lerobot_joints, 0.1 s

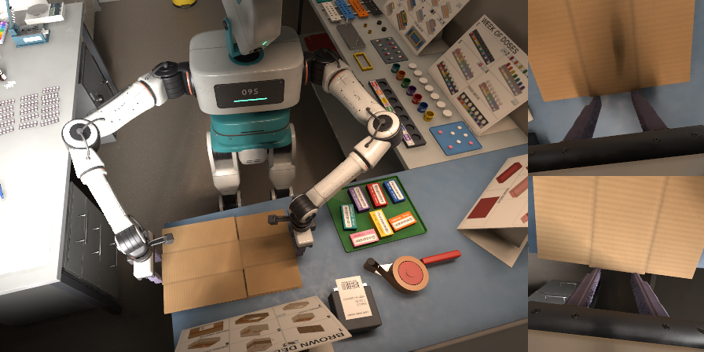R joints 97 48 -123 80 -79 64 -66, 518 -352 13, 0 0 -100, 100 7 0, 60. L joints 95 23 -118 89 -84 65 -22, 483 111 13, 0 0 -100, -100 -8 0, 60. Torso joints 378. Base. Camera 886 -32 1086, -54 5 -84, 11 99 -1
{"right_j1.pos": 97.3, "right_j2.pos": 48.2, "right_j3.pos": -122.8, "right_j4.pos": 79.9, "right_j5.pos": -79.5, "right_j6.pos": 64.1, "right_j7.pos": -66.2, "right_grip.pos": 47, "left_j1.pos": 95.1, "left_j2.pos": 22.7, "left_j3.pos": -117.6, "left_j4.pos": 88.5, "left_j5.pos": -84.3, "left_j6.pos": 64.6, "left_j7.pos": -22.3, "left_grip.pos": 47, "t1.pos": 378.1, "forward.pos": 0.0, "left.pos": 0.0, "turn_left.pos": 0.0}

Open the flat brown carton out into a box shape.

{"right_j1.pos": 97.4, "right_j2.pos": 47.7, "right_j3.pos": -122.8, "right_j4.pos": 80.9, "right_j5.pos": -79.8, "right_j6.pos": 64.1, "right_j7.pos": -64.7, "right_grip.pos": 47, "left_j1.pos": 95.1, "left_j2.pos": 22.8, "left_j3.pos": -117.6, "left_j4.pos": 88.6, "left_j5.pos": -84.2, "left_j6.pos": 64.5, "left_j7.pos": -22.3, "left_grip.pos": 47, "t1.pos": 378.1, "forward.pos": 0.0, "left.pos": 0.0, "turn_left.pos": 0.0}
